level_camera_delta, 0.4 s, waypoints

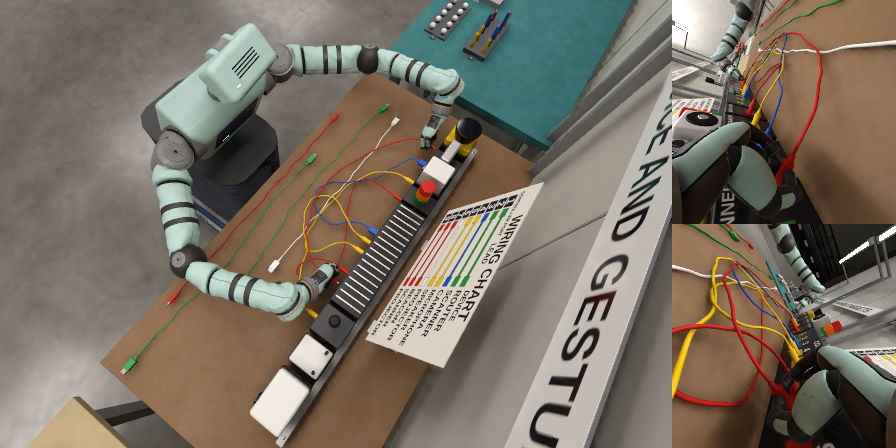R 48 987 227, 41 91 4, 56 -29 77, 3, tips 14 27 90, 15 46 93, 5 38 52. L 373 984 680, 28 93 -22, 61 0 80, 2, tips 15 -28 90, 15 -48 92, 6 -38 52. Base. Camera 1025, 5 93 37, 100 -6 0

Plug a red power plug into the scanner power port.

R506501496500499500498t503517491i504484488m500500500 L505500496500500500498t501494498i501507497m500501501 B500500500
